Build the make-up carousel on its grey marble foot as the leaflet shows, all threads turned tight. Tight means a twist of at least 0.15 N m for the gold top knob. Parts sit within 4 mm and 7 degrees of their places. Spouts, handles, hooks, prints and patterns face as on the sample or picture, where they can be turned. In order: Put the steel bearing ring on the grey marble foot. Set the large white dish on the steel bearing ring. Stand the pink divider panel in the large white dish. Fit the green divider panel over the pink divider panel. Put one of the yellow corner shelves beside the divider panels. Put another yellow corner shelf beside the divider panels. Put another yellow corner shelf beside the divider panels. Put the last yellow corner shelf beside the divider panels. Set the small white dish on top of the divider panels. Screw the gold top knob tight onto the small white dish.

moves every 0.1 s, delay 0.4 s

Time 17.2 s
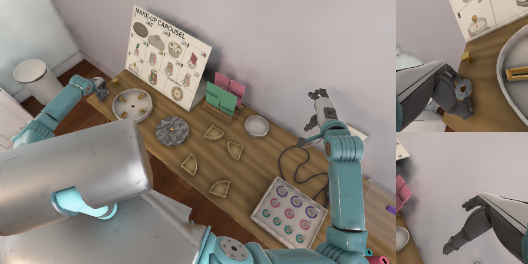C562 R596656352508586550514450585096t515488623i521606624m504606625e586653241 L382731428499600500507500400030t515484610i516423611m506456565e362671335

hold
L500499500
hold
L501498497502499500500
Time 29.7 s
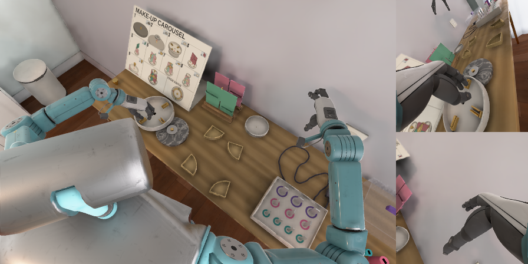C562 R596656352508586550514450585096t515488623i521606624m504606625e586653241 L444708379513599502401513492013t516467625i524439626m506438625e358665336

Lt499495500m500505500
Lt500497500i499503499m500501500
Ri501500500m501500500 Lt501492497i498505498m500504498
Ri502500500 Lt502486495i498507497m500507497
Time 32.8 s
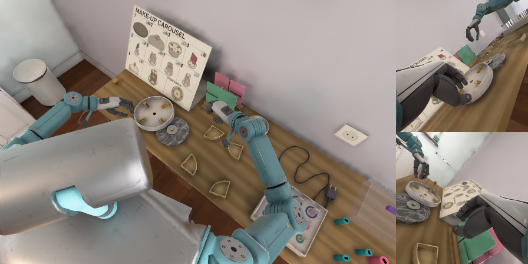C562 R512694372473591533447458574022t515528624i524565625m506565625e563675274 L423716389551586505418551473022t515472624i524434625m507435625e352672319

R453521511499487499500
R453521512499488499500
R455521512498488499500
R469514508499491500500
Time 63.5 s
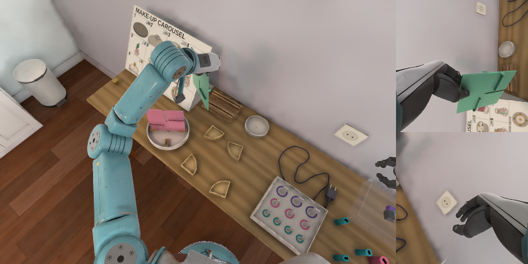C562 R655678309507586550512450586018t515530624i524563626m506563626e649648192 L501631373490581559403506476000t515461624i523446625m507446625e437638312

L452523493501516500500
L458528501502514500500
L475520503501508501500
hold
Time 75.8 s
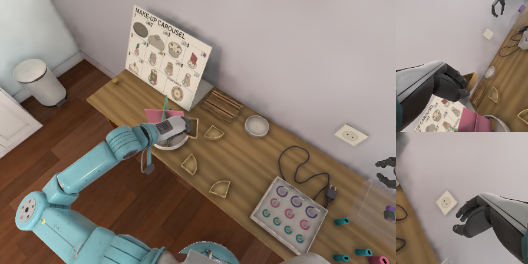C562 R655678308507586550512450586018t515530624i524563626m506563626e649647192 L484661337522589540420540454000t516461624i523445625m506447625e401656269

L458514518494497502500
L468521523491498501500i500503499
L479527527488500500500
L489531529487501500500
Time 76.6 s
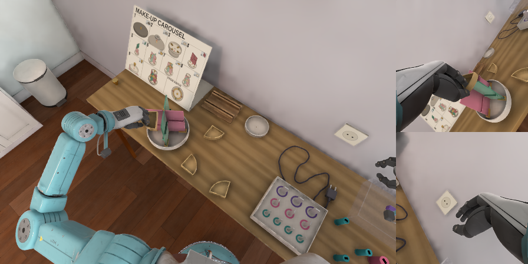C562 R655678308507586550512450586018t515530624i524563626m506563626e649648192 L453672351516596525421527445000t516461624i524445625m506447625e400657266

L500540501
L500526499
hold
hold
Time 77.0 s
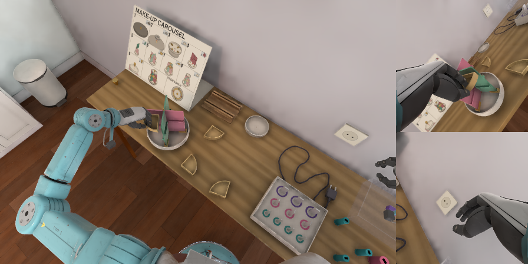C562 R655678309507587550512450586018t515530624i524563626m506563626e649648192 L452689356517597516421523443000t516461624i524445625m506447625e402657270

L501499500
L501501501
L505507505499500500500
L509513509498501501500
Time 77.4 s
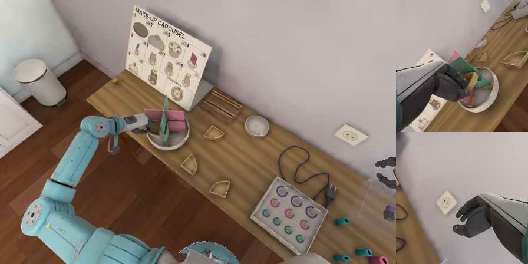C562 R655678308507586550512450586018t515530624i524563626m506563626e649648192 L452696356516597516421523443000t516461624i524445625m506447625e403660269

L509515509
L507513506
L504512503
L501510501
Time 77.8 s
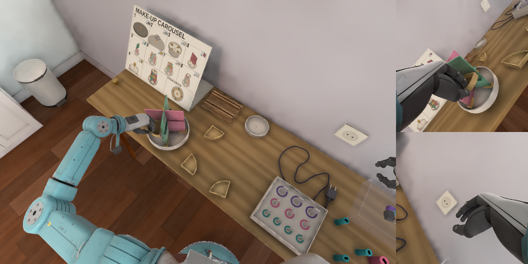C562 R655678308507586550512450586018t515530624i524563626m506563626e649648192 L453698357516597515421522443000t516461624i524445625m506447625e403660270

Lt500490496
L500502500
hold
hold
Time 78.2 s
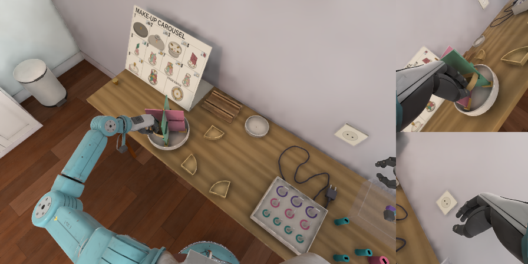C562 R655678308507586550512450586018t515530624i524563626m506563626e649648192 L456704359516598514420521444000t516461624i524445625m506447625e406662273

L500500500500501500500t500493498i499502500m500503499
Lt500497500i500501500m500501500
Lt500501500i500499500m500499500
L500499500t500501500m500499500
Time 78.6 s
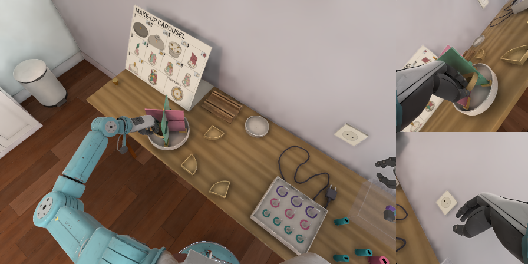C562 R655678308507586550512450586018t515530624i524563626m506563626e649648192 L456705360516598515420521444000t515460624i524445625m506447625e407663273

L500493500t500502499i500498499m500498499
L500486500t500502500i500497500m500497500
L500478500t500505500i500495500m500494500
L500475500
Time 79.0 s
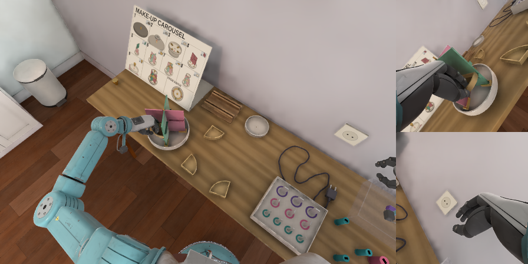C562 R655678308507586550512450586018t515530624i524563626m506563626e649648192 L456705359516598514420521445003t515462624i524444625m507445625e407663273

L500482500m500496500
hold
hold
hold
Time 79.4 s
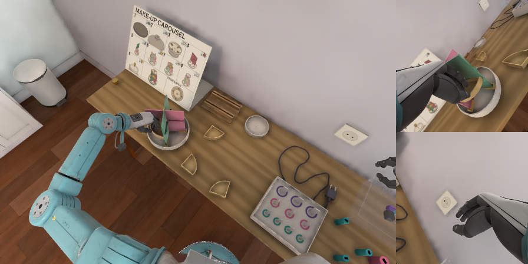C562 R655678308507586550512450586018t515530624i524563626m506563626e649648192 L456696360516598515420521445011t515466624i524439625m507440625e405659274

L498496482506502501500t500502500i500499500m500498500e496512478
L495492463512505502500e492520456
L498491453513507503500e494521449
L507492454511509503500
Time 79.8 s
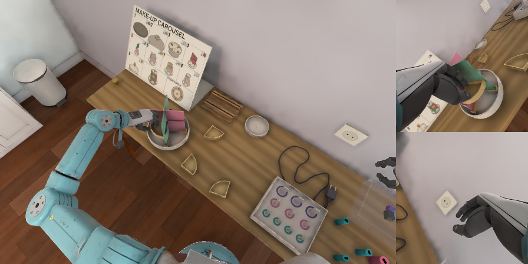C562 R655678308507586550512450586018t515530624i524563626m506563626e649648192 L456695359516598514420521444014t515467624i524438625m507439625e405658274

L522495460507510502500
L534499467502511502500
L542503475498511502500
L545507482495511503500
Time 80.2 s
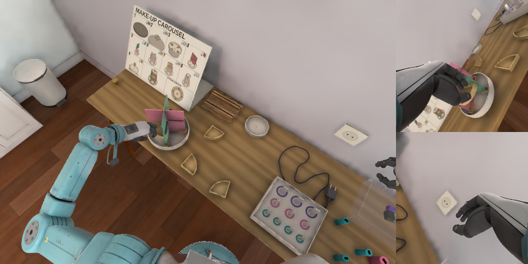C562 R655678308507586550512450586018t515530624i524563626m506563626e649647191 L456691343514594530414527457017t515469624i524438625m507437625e403666256

L547512490493511504500
L546518496491511506500
L541521502490510507500e519499549
L538522506490509508500e533517544
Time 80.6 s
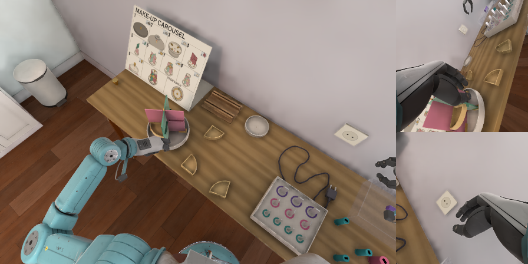C562 R655678308507586550512450586018t515530624i524563626m506563626e649648192 L472692331515595527407523470017t515469624i524437625m507437625e403666256

L539523507489509508500e544525541
L540524507489510508500
L530517505493507506500
L514507502497503502500
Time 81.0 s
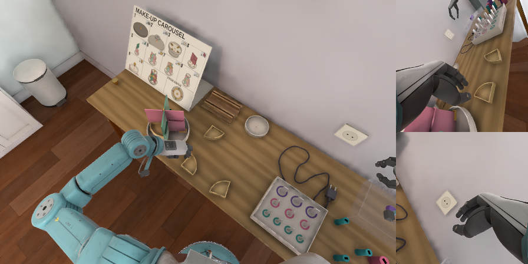C562 R655678309507587550512450586018t515530624i524563626m506563626e649648192 L490701331508599511402510482017t515469624i524437625m507437625e410666276

hold
hold
hold
hold
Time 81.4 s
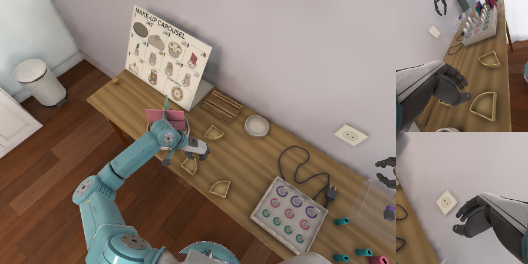C562 R655678309507587550512450586018t515530624i524563626m506563626e649648192 L502708332500600500400500491017t515469624i524437625m507437625e424672287

L499513500
L499527500501501500500
L499533500
L499530501
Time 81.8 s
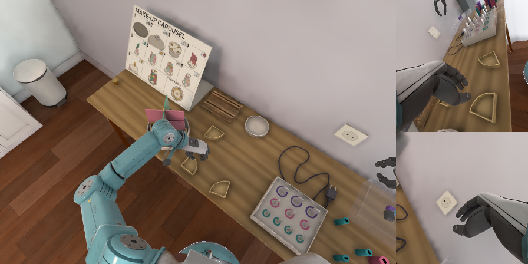C562 R655678309507586550512450586018t515530624i524563626m506563626e649648192 L502708332500600500400500491017t515469624i524437625m507437625e425673287

L500527500500500501500
L500523500t500497500i500501500m500503500
L500514500t500495500i500503500m500505500
Li500503501m500505500
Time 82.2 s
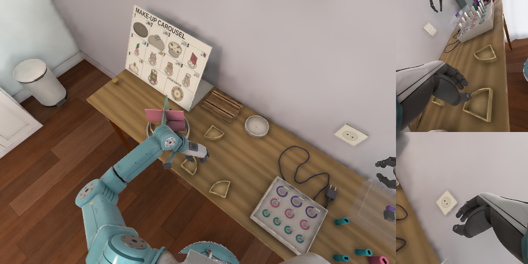C562 R655678308507587550512450586018t515530624i524563626m506563626e649648192 L501720332500600500400500492017t515469624i524437625m507437625e426676284

L500500500500501500500t500496500i500503500m500505500
Lt500496500i500504500m500505500
L500500500500501500500t500496500i500505500m500505500
Lt500496500m500505500
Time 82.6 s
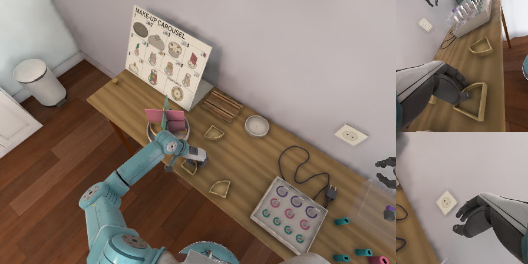C562 R655678308507586550512450586018t515530624i524563626m506563626e649648192 L501726332500600500400500492010t515465624i524440625m507441625e427678283

Lt500496500i500505500m500505500
L500498500500499500500t500498500i500504500m500501500
L500488500500498500500t500496498i499502499m499502498
L500480500t501492496i499502498m499503497
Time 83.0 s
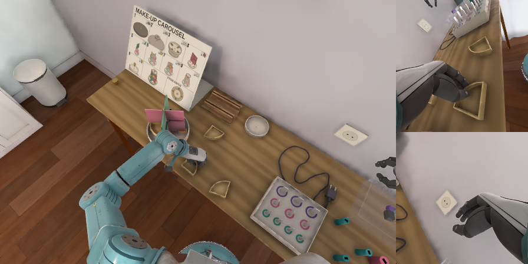C562 R655678308507586550512450586018t515530624i524563626m506563626e649648192 L501726332500600500400500494002t515462624i524444626m507446625e427678283

L500484500t501489496i499503498m499505497
hold
L500499500t500491497
hold
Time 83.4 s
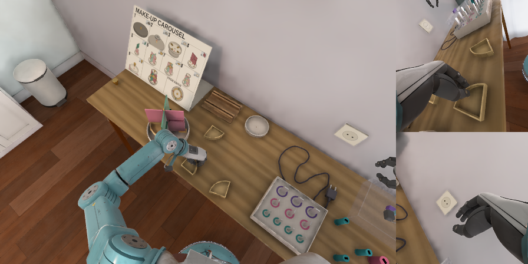C562 R655678308507586550512450586018t515530624i524563626m506563626e649648192 L501722332500600500400500492000t515461624i524446625m506447625e426677284

L500496502
L502480510502497497500
L503463519505494495500
L503455523506492494500
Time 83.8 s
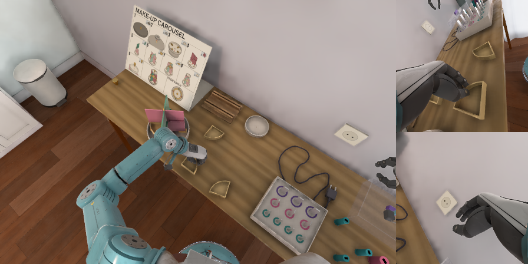C562 R655678308507586550512450586018t515530624i524563626m506563626e649648192 L501720332500600500400500492000t515460624i524446625m506447625e426676284

L503454524506492495500
L504454524505492495500
L504454525505492494500
L504454524506492494500
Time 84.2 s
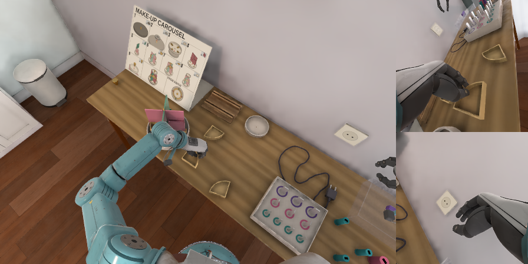C562 R655678308507586550512450586018t515530624i524563626m506563626e649648192 L502707339505600506401506485000t515460624i524446625m506447625e425673287

L503454524506491494500
L503454525505491494500
L503455526505492494500
L502458529506492495500
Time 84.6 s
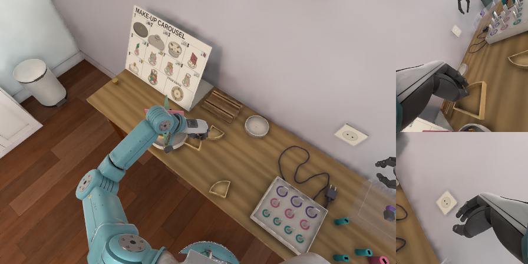C562 R655678309507586550512450586018t515530624i524563626m506563626e649648192 L504687350512598515405516474000t515460624i524446625m506447625e427669292

L499463533505491495500
L494474539503491496500
L489488542501491499500
L482504538496491503500
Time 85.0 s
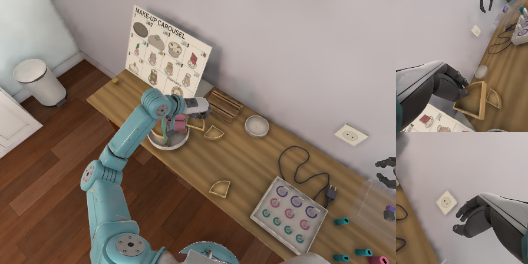C562 R655678308507586550512450586018t515530624i524563626m506563626e649648192 L506670360517596523410525465000t515460624i524446625m506447625e430665297

L477516530490492505500
L476522521486493507500
L477524514485494508500
L478528511486494508500
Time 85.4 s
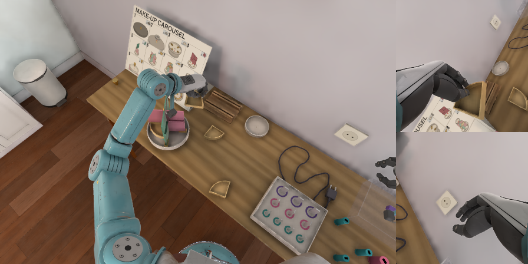C562 R655678309507586550512450586018t515530624i524563626m506563626e649648192 L501662378516595526416527453000t515460624i524446625m506447625e437658305

L479531509487495508500
L485536507491496506500
L492540504495498503500
L496543501
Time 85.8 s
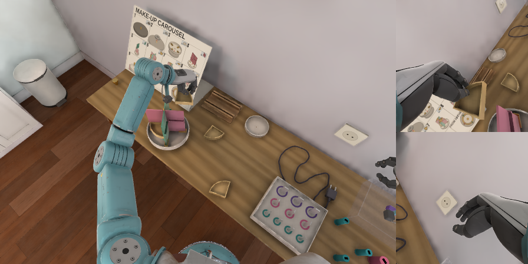C562 R655678308507586550512450586018t515530624i524563626m506563626e649648192 L490673385504600506419507441000t515460624i524446625m506447625e442653309

L499540500
L500525500
hold
L500500500
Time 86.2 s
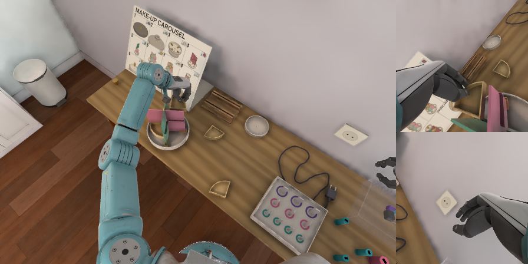C562 R655678308507587550512450586018t515530624i524563626m506563626e649648192 L486690386498600497421497438000t515459624i524446625m506447625e444655309

hold
L499501500
L496508496500499501500
L492515492501498501500
L491516492501498500500
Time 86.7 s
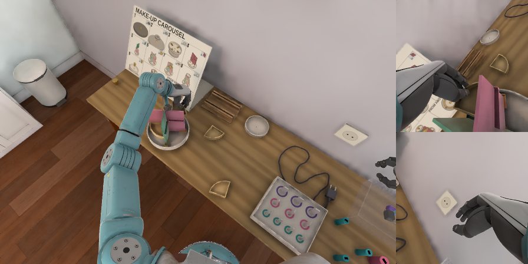C562 R655678308507586550512450586018t515530624i524563626m506563626e649648192 L486696386498600497421497438000t515459624i524446625m506447625e445658308

L493514494
L496512497
L499511499
L500507500
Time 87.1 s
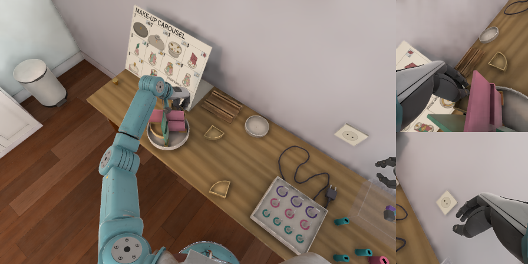C562 R655678308507586550512450586018t515530624i524563626m506563626e649648192 L483700384497600498423497437000t515459624i524446625m506447625e441662305

hold
hold
Lt499494498m500504499
Lt500498499i500501499m500501499
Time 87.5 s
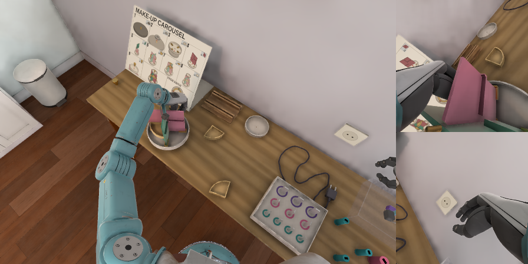C562 R655678308507586550512450586018t515530624i524563626m506563626e649648192 L482705383498600498423497436000t515459624i524446625m506447625e440663304

Lt500501500i500499500m500499500
L499500500t500501500
L499494500t500502500i500498500m500498500
L500486500t500503500i500497500m500498500
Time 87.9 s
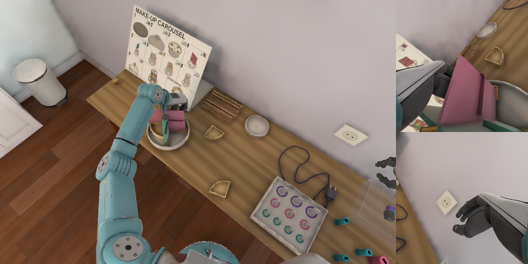C562 R655678308507586550512450586018t515530624i524563626m506563626e649648192 L482705383498600498423497436000t515460624i524446625m506447625e440663304

L501477500t500505500i500495500m500494500
L500474500t500505500m500494500
L500482500i500497500
Lt500503500
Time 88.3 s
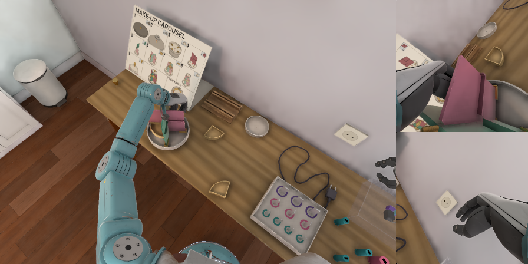C562 R655678309507586550512450586018t515530624i524563626m506563626e649648192 L482704383498600498423497436002t515462624i524444625m506445625e440662304

hold
hold
L510492502504506497500t500502501i500498501m500498500
L520484503508512495500
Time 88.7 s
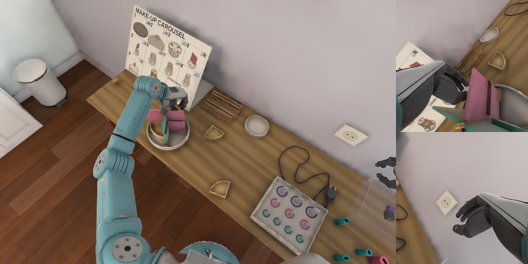C562 R655678308507586550512450586018t515530624i524563626m506563626e649648192 L482695383498600498423497436012t515467624i524439625m506439625e439660305

L525480502510514494500i500498500
L525481501510515494500
L524484496509516494500
L523487490507517495500
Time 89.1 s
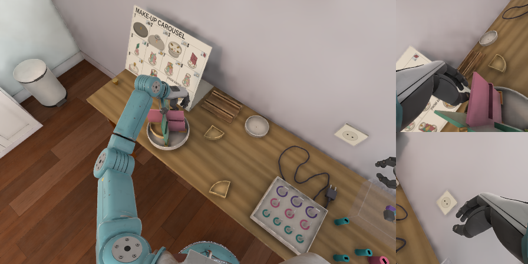C562 R655678308507586550512450586018t515530624i524563626m506563626e649648192 L486692384502600504418503443017t515469624i524438626m506438625e440660306

L523490484505518495500
L523493479504518496500
L522496474503518497500
L521497471502519497500
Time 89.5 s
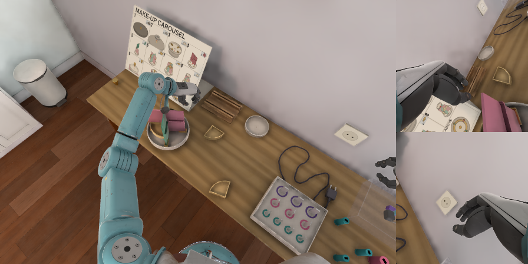C562 R655678309507586550512450586018t515530624i524563626m506563626e649648192 L497685383512598515408517465018t515469625i524437625m506437625e443660306

L520499469501519497500
L519501467500519498500
L518504466499519499500
L516506467499519499500
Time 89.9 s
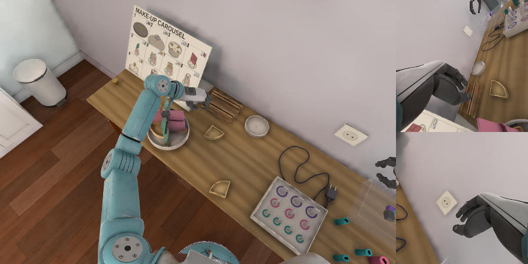C562 R655678308507586550512450586018t515530624i524563626m506563626e649648192 L506683374520597516403522489018t515469625i524437625m506437625e444662306

L514509468498519498500
L512511469497519498500
L510514470497519499500
L509516470497518499500
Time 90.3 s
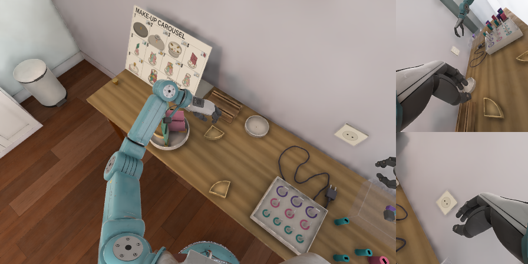C562 R655678308507586550512450586018t515530624i524563626m506563626e649648192 L515684358527596509405525519018t515469625i524437625m506437625e446666304

L507519471496518499500
L505520472495519499500
L505521473495519499500
L504523473495518500500
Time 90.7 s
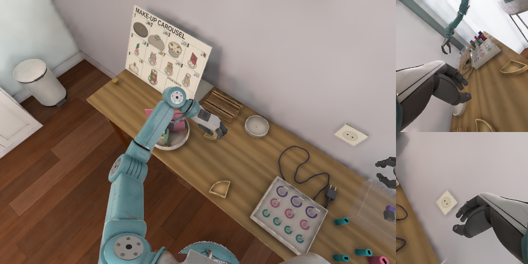C562 R655678308507586550512450586018t515530624i524563626m506563626e649648192 L519689344530595497415528544018t515469625i524437625m506437625e449669303

L504524473495518500500
L503523473495518499500
L503523473495518499500e510501502
L503524473495519500500e509497504
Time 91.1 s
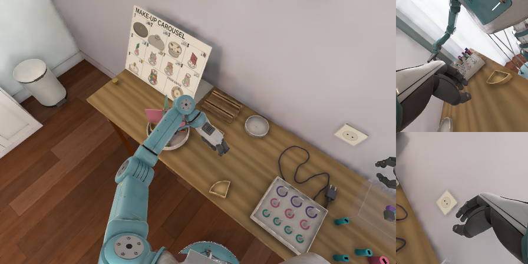C562 R655678308507586550512450586018t515530624i524563626m506563626e649648192 L521699331528594483430533563018t515469625i524437625m506437625e454672302

L503524474495518500500e513497504
L504522476495517500500e515499502
L502513485497511500500e510499501
L501505494
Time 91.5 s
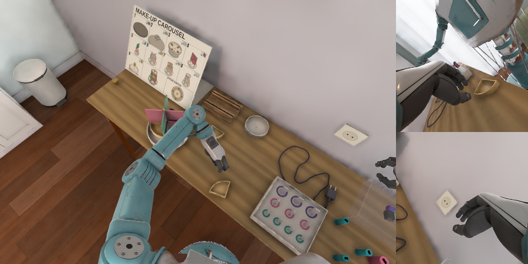C562 R655678308507587550512450586018t515530624i524563626m506563626e649648192 L522709319523592469450539577018t515469625i524437625m506437625e458673302

hold
hold
L500512500
L499524500
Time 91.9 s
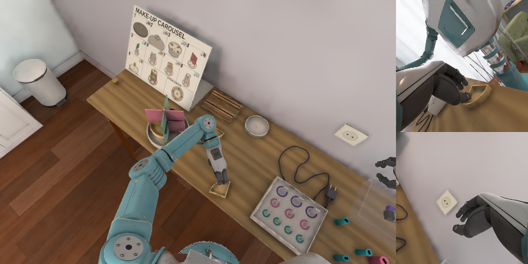C562 R655678309507587550512450586018t515530624i524563626m506563626e649648192 L523715312517590461463543583018t515469625i524437625m506437625e462673302

L499527500
L500523500501500500500t500496500i500502500m500503500
L500514500t500494500i500505500m500505500
Lt500494500
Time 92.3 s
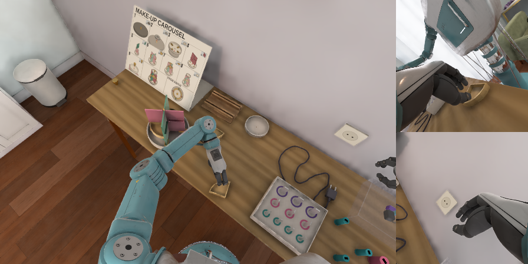C562 R655678308507586550512450586018t515530624i524563626m506563626e649648192 L523720312517590461463543582018t515469625i524437625m506437625e464674302

L500501500500501499500t500495500i500505500m500505500
Lt500495500i500505500m500505500
Lt500495500i500505500m500505500
Lt500500499i500505500m500501500
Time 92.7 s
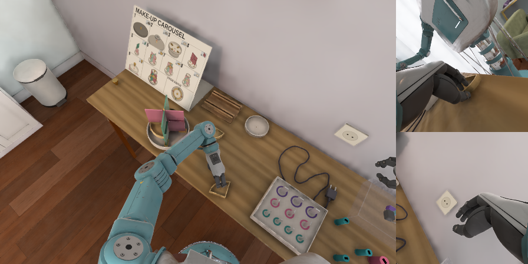C562 R655678308507586550512450586018t515530624i524563626m506563626e649648192 L523726312517591462463542583008t515464625i524441625m506441625e467675301

Lt500495498i499502499m500502499
L500498500500499501500t501491497i498503499m500504498
L500488500t501487496i498503498m500505497
L499479500i499504498
